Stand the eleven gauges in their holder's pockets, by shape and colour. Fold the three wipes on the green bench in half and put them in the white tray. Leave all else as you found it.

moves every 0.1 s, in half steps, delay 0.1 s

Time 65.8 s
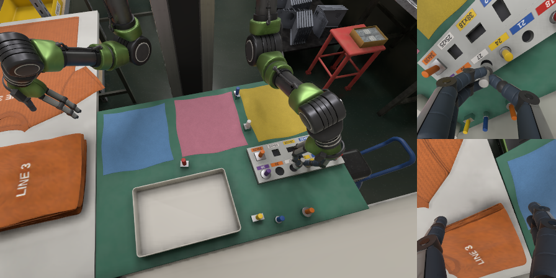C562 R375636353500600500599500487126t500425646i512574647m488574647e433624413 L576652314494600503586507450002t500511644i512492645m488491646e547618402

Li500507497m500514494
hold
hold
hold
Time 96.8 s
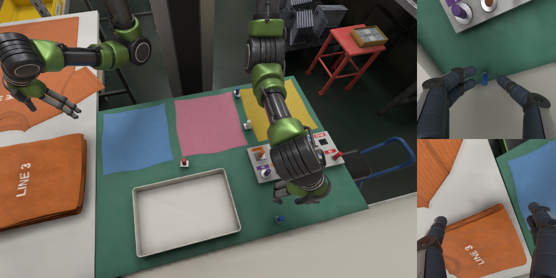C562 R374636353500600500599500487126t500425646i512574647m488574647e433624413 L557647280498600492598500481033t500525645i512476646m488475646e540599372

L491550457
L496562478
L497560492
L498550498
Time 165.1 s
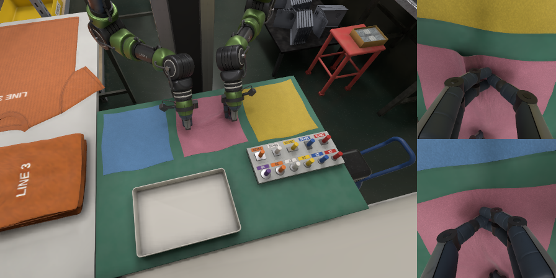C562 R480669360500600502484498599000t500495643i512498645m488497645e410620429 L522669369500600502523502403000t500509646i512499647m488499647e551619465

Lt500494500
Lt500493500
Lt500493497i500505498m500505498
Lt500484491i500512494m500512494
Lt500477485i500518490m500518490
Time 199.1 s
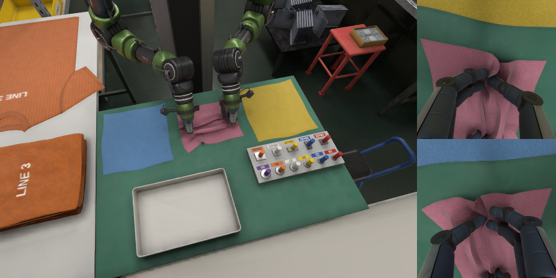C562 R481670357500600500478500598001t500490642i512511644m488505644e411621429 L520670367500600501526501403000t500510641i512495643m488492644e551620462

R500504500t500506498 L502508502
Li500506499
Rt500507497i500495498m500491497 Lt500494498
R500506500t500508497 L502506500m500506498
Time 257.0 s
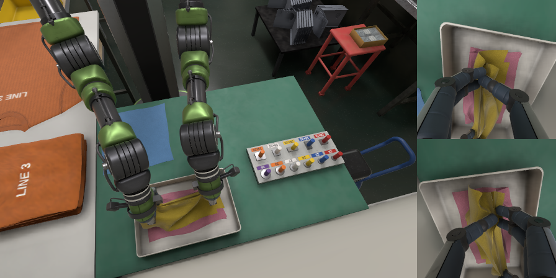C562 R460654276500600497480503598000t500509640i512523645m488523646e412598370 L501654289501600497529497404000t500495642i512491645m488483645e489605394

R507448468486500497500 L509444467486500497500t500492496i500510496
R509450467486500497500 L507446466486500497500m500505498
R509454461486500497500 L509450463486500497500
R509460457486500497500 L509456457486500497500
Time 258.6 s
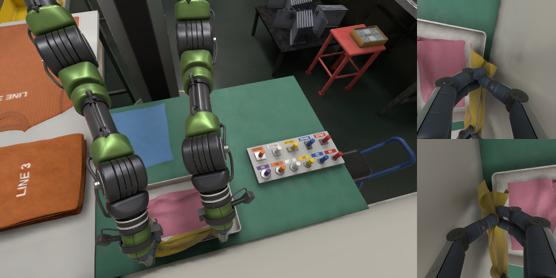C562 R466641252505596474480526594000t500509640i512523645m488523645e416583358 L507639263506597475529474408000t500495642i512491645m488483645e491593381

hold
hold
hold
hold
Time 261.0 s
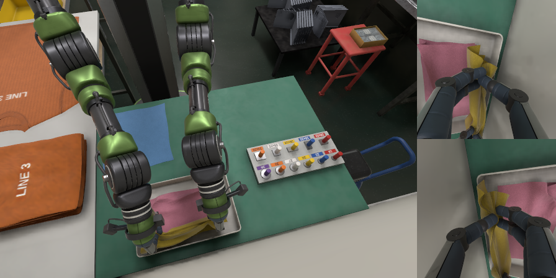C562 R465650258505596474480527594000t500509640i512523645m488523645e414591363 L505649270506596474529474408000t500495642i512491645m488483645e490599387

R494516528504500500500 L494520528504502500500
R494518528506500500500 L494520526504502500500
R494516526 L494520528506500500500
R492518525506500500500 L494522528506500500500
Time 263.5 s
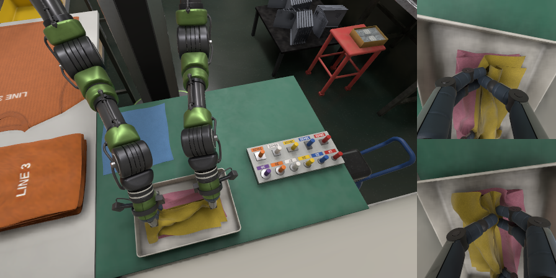C562 R461663275504599486480515597000t500509640i512523645m488523645e410602373 L501664287503599486529485405000t500495642i512491645m488483645e488608398

R495498518 L497496508504500500500
R497498516504500502500 L497496508504500500500
R497498512
L500498504
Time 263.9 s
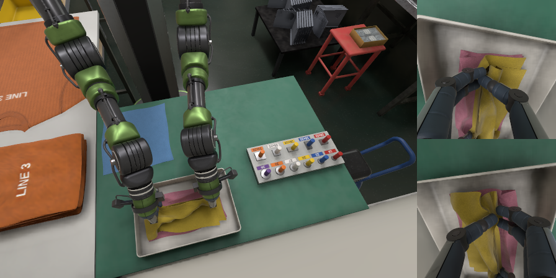C562 R460663277502599488480513597000t500509640i512523645m488523645e409603375 L501664288503599488529488405000t500495642i512491645m488483645e488608398

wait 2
R498498506502500500500 L500498506502500500500
R497498510506500500500t500496500i500495499m500494499 L497498510506500502500t500500499i500505498m500504499
R495496516512498503500t500483504i500495500m500495500 L497498516512500503500t500514502i500497500m500501501
R494496520516498503500t500477505i500496501m500496501 L494496520516500503500t500520503i500491501m500498502
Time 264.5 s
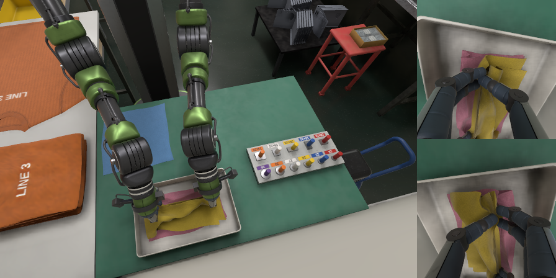C562 R460663278502599490480511597000t500506641i512522645m488521645e409603375 L501664289503599490529490405000t500497642i512491645m488484645e489608398

R494496524518500503500t500476504 L494496524518500503500t500518503
R494496526520500504500t500485502 L494496526518500505500t500514502
R494496526520500504500t500493501 L494496526520500506500t500507501m500499500
R494496526520500504500 L494494526520500506500
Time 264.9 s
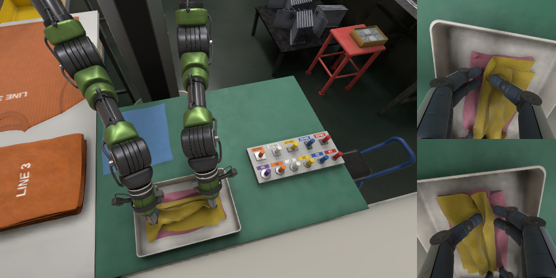C562 R459663282500600499479501598020t500481645i512519646m488518646e410602373 L500664292500600499529499404018t500517646i512483646m488482647e489607396

R492494525520500506500 L494492526520500504500t500501500
R492492525520500506500 L494490526520500504500
R494488524516500503500 L494486522516500503500
R494486522514500503500 L495482518514500503500
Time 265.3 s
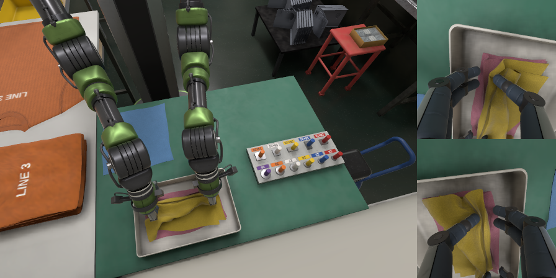C562 R458662286497599510479490597021t500480646i512518646m488518646e411600372 L499663296498599510529510405021t500519646i512482646m488482647e489605394

R497480518 L497476512
R497476512 L497472508
R497472508 L500470506
R498472506 L500470504
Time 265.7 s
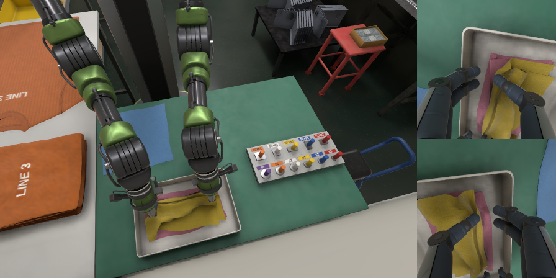C562 R458660288497599514479485597021t500480646i512518646m488518646e411600371 L499660298497599514529515405021t500519646i512482646m488482647e489605393

R498472504 L500470504
R500472504 L498472502
R500472504 L498472502
R500472502 L498472502
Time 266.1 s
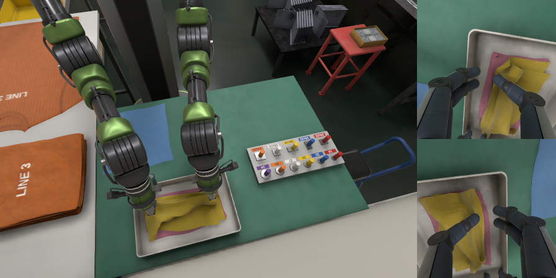C562 R458655289496599514479485597021t500480646i512518646m488518646e411600372 L499655298497599514529515405021t500519646i512482646m488482647e489605393

R498476502 L500476502
R498480502 L500480502
hold
R500492502
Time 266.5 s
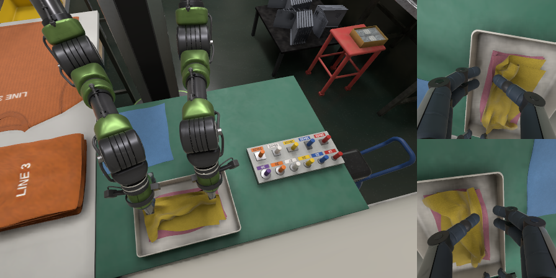C562 R458652289496599514479485597021t500480646i512518646m488518646e411600372 L499652298497599514529515405021t500519646i512482646m488482647e489604393

hold
hold
hold
R498498500t500496499i500504500m500504500 L498498500t500504500i500496500m500496500
R498498496498500500500t500490499i500510500m500510500 L498498496498500500500t500512500i500487500m500488500
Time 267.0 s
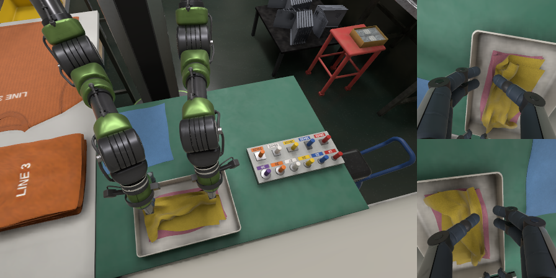C562 R458651289496599514479485597021t500480646i512519646m488518646e411600371 L499651298497599515529515405021t500519646i512482646m488482647e489604393

R497500490496500500500t500491500 L497500488496500500500t500517500i500483500m500483500
R497500482494500498500 L497500482494500500500i500486500
R496502476492500497500 L496502474492502499500
R496502472490498497500 L496502470490502497500
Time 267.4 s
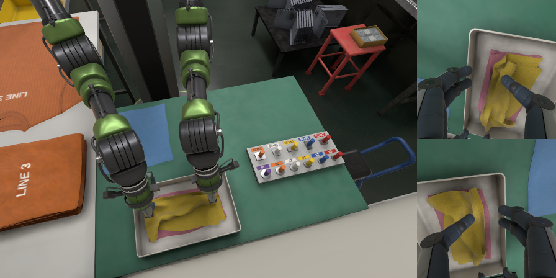C562 R458651287497599513479486597039t500471645i512527646m488527646e411600371 L499652297497599513529514405050t500534646i512467647m488467647e489604392

R496504470488498497500 L497504466488502497500
R494506469488498497500 L497506466488502497500
R494512471488500497500 L497510466488502497500
R494518473488500497500 L495514467488504497500
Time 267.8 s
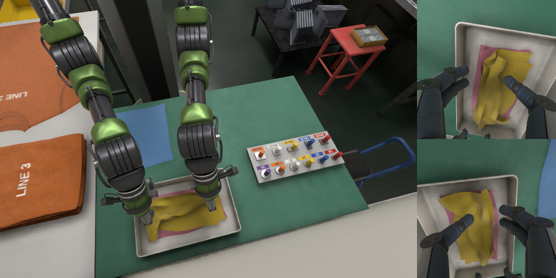C562 R457652281498600507478493597040t500471646i512528646m488528646e410599369 L498653290498600507528507404056t500537646i512464647m488464647e489602389

R496524480488500497500 L494520471488504497500
R495528484490498497500 L496524476488502499500
R497532490 L495530482
R496534494 L497534486
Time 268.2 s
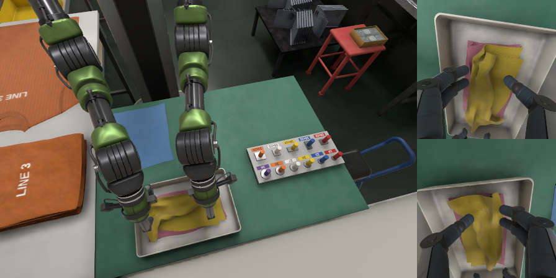C562 R457656277500600501478498597040t500471646i512528646m488528646e410599369 L498656285500600502526502403056t500537646i512464647m488464647e488601388

R498536498496500500500 L499536492
R498534500 L498536496
R500532502 L500534500
R500528502 L500528500
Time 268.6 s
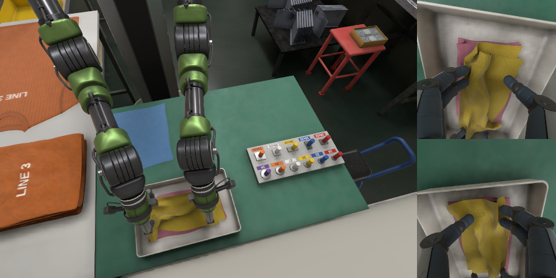C562 R456662277500600500478500597040t500471646i512528646m488528646e410599369 L497662283499600500526500403056t500537646i512464647m488464647e488599387

R500520502 L500522502
R498514502 L500514502
hold
R498504504
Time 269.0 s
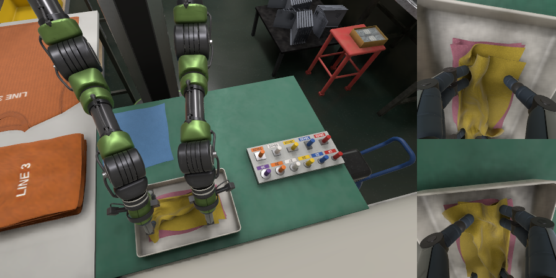C562 R456666277500600500478500597040t500471646i512528646m488528646e410598369 L497666283499600500526500403056t500537646i512464647m488464647e488599387

L498500502
hold
hold
L500498502
hold
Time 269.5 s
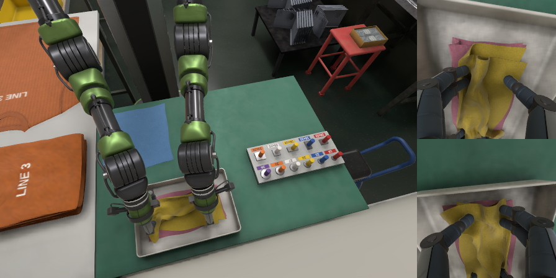C562 R456666277500600500478500597040t500471646i512528646m488528646e410599369 L497666283500600500526500403056t500537646i512464647m488464647e488599386

R500500502m500501501 L500500502
L500502502
R500502502
L500504504
Rm500501500 L500504504
R498500502 L500504504
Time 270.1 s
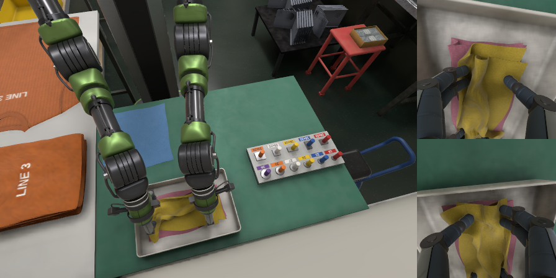C562 R456667277500600500478500597040t500471646i512528646m488529647e410598369 L497667283500600500526500403056t500537646i512464647m488464647e488599386

hold
Rm500500499
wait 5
R500500502 L500502502i500499500m500499500
hold
R500502502 Lt500500499
hold
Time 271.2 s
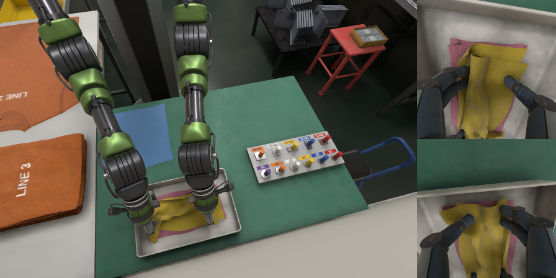C562 R456667277500600500478500597041t500471646i512528646m488529646e410598369 L497667283500600500526500403056t500537646i512464646m488464646e488599386

Ri500500501
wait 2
Rt500499500m500500501
R498502504t500494500i500506500m500505501 L498502504t500507501i500493501m500493501
Rt500485500i500517500m500514501 L498502506t500517501i500483500m500483500
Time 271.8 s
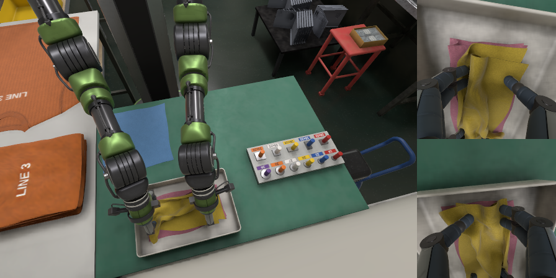C562 R456667277500600500478500597043t500470646i512529647m488529647e410598369 L497667283499600500526500404058t500538645i512463647m488463647e488599386

R498502506t500484500i500523499m500520499 L497502508t500519500i500481499m500481499
Rt500488500i500522499m500520499 L497502512i500483499m500483499
R497502508t500492499i500516498m500516498 L497502512t500502500i500488499m500489499
Rt500493500i500503500m500504500 L497502512t500499500
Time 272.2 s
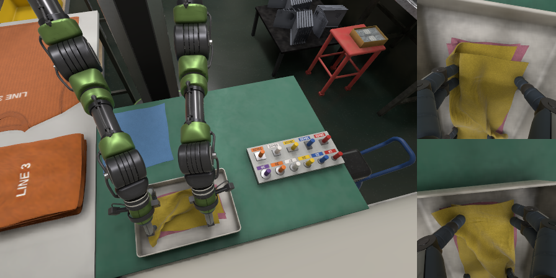C562 R456668277500600500478500597076t500456646i512550646m488548646e410599369 L497667284499600500526500404092t500555645i512446646m488446646e488599387

R498500506i500499500 L497502510t500493501i500506501m500506501
Rt500504500i500495501m500495501 L497502510t500488501i500515501m500513501
R498500506t500511500i500492501m500492501 L497502510t500483500i500519501m500517501
R500502506t500501500i500498500m500499500 L497502510i500516500m500515500
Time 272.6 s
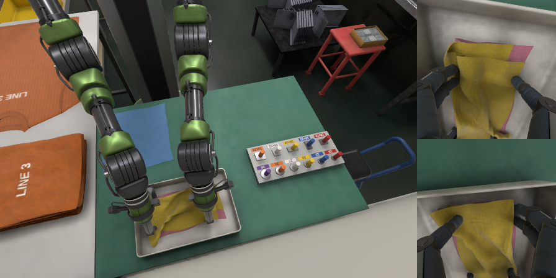C562 R456668278500600499478501597079t500454645i512551646m488549647e409599370 L497668285499600500526500404081t500547646i512449647m488450647e488600388

R500502506t500502500i500498500m500498500 L497504508t500491498i500513499m500513499
R500502506t500506500i500494500m500494500 L500504506t500495499i500511499m500511499
Rt500509499i500493500m500492500 L500502504
R498504504t500506500i500495500m500496500 Lt500499500m500507500
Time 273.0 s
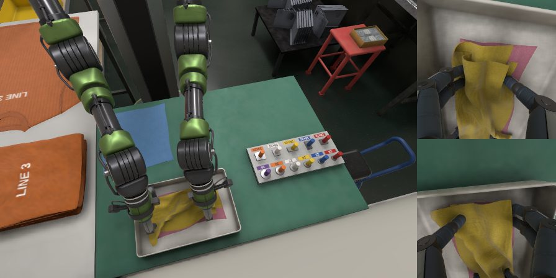C562 R456668278500600499478501597066t500460645i512544647m488542647e409600370 L496668287499600501526501403058t500536645i512461646m488461646e488601389

R498504504502500500500t500504500i500497500m500497500
Rt500503500i500497500m500498500
Ri500498500 Lt500501500
hold
Rt500502500 Lm500503500
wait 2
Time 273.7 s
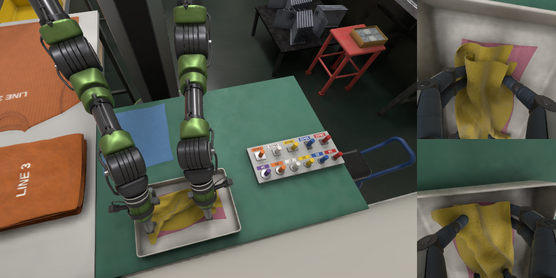C562 R456668278500600499478501597061t500462645i512540647m488539647e409600370 L497668287499600501526501403056t500536645i512464646m488463646e488602389

R498498504 L500496502
R498490504t500501500 L500490502t500501501i500501501m500502501
R498480504t500499500i500499500 L500480502i500500501m500501501
R500470504t500498500i500498500 L500470502t500501500m500499500
R500462502 L500462504t500501500i500499500
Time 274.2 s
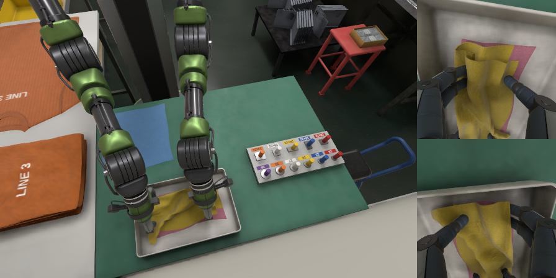C562 R456666279500600500478500597061t500461645i512540647m488539647e409601371 L497665286499600500526500403056t500537646i512464647m488464647e488602390

R502458500 L500460504
R502458498 L504460500
R504458494 L506460498
R507460492 L510460497
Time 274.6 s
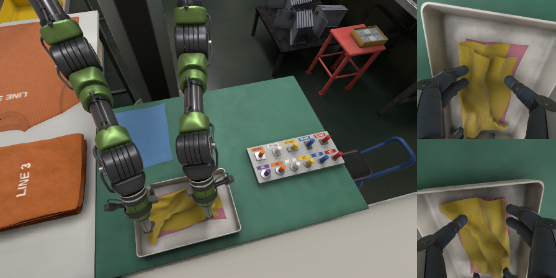C562 R456660278500600500478500597061t500460645i512539647m488539647e409600371 L497660287500600500526500403058t500538645i512463647m488463647e488603390

R509462489 L510462497
R507468491 L508468497
R504474494 L506476496
R502484498 L504484498
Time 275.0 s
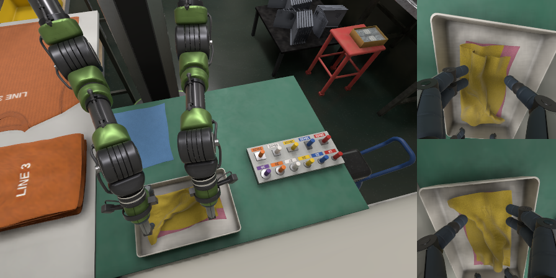C562 R458655276500600500478500597061t500460645i512539647m488539647e410598369 L499655286499600500526500403058t500538645i512463647m488463647e489602390

hold
hold
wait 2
L500500506t500495500i500505500m500505500
L501504512
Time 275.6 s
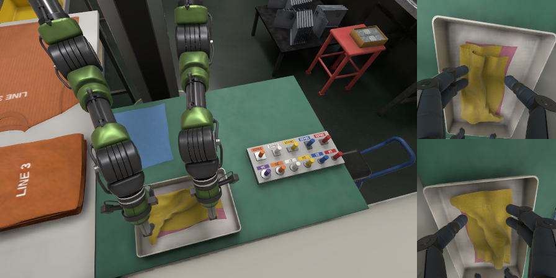C562 R458654276500600500478500597061t500460645i512539647m488539647e410598369 L499654285499600500526500403058t500538645i512463647m488463647e489601389

L501508518t500495500i500505500m500505500
L502512524500502498500t500495500i500505500m500505500
L502516528t500497500i500502500m500502500
L504520528t500492498i500506499m500506499
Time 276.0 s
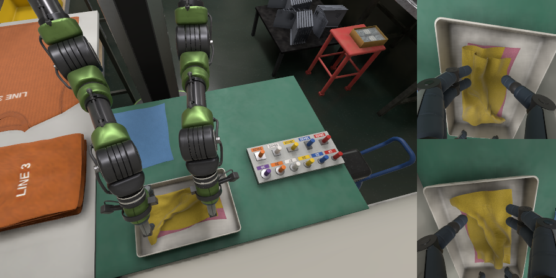C562 R458654276500600500478500597061t500460645i512539647m488539647e410598369 L499655288500600500526500403045t500531646i512469647m488469647e489604392

L502526522t500497500i500502500m500502500
L501530514t500493499i500506499m500506499
L499532508t500503501i500499500m500499500
L500532504
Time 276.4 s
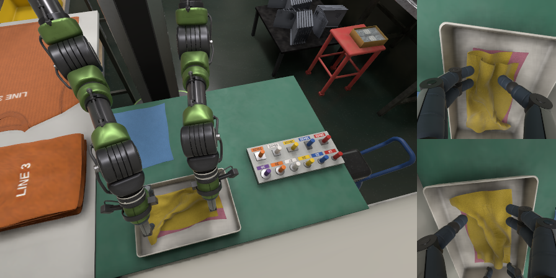C562 R458654276500600500478500597061t500460645i512539647m488539647e410598369 L500659291500600500525500403035t500525645i512474646m488474646e489606395

L500528504
L500520502
L500512502
hold
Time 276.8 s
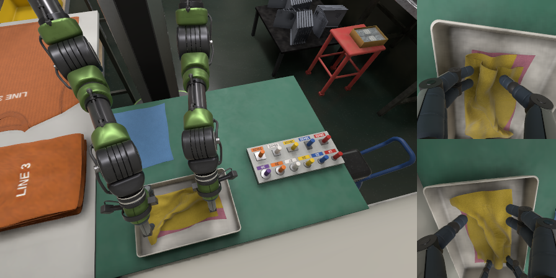C562 R458654276500600500478500597061t500460645i512539647m488539647e410598369 L500663291500600500525500403041t500530646i512472646m488472646e489606395

hold
hold
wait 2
Lt500495500i500504500m500504500
hold
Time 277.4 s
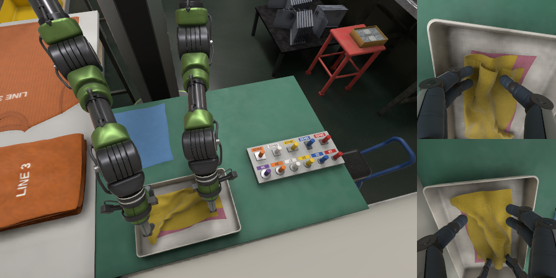C562 R458654276500600500478500597061t500460645i512539647m488539647e410598369 L500664291500600500525500403041t500530646i512472646m488471646e489606395

Lt500495500i500504500
Lt500495500i500504500m500504500
Lt500495500i500504500m500504500
Lt500495500i500504500
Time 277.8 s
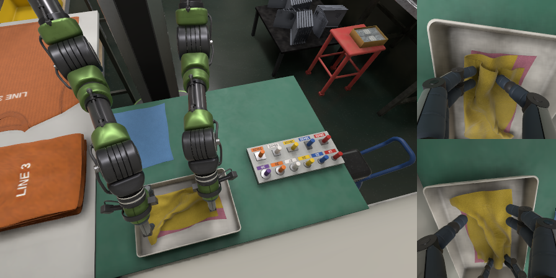C562 R458654276500600500478500597061t500460645i512539647m488539647e410598369 L500664291500600500525500403030t500523646i512477646m488476646e489606395

Lt500495500i500504501m500504501
Lt500495500i500504501m500504501
Lt500495500i500505500m500504500
Lt500495500i500506500m500506500
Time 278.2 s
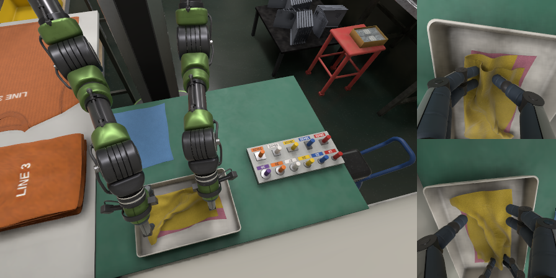C562 R458654276500600500478500597061t500460645i512539647m488539647e410598369 L500664291500600500525500403018t500516646i512482647m488481647e489606395

Lt500495500i500506500m500506500
Lt500495500i500506500m500505500
Lt500495500i500506500m500506500
Lt500495500i500506500m500506500
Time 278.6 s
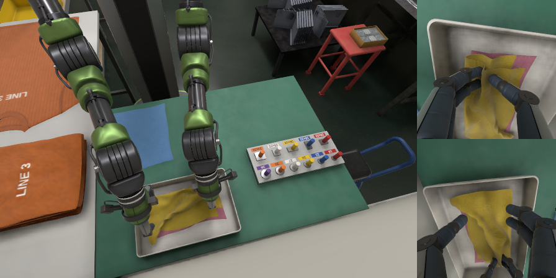C562 R458654276500600500478500597061t500460645i512539647m488539647e410598369 L500664291500600500525500403006t500510646i512489647m488487647e489606395

Lt500495500i500506500m500506500
Lt500494500i500506500m500506500
Lt500493499i500507499m500507499
Lt500498498i500509498m500507499
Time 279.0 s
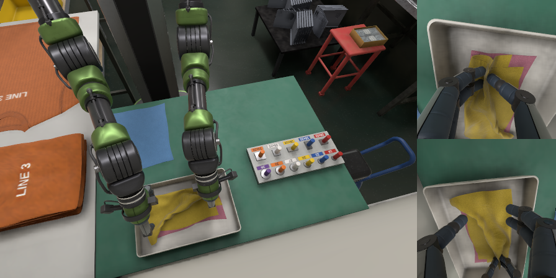C562 R458654276500600500478500597061t500460645i512539647m488539647e410598369 L500664291500600500525500403001t500509647i512491649m488491648e489606395

Lt500498498i500505498m500508499
Lt500491496i500508496m500506497
Lt500484494i500511495m500508496
Lt500478490i500515493m500512493
Li500516492
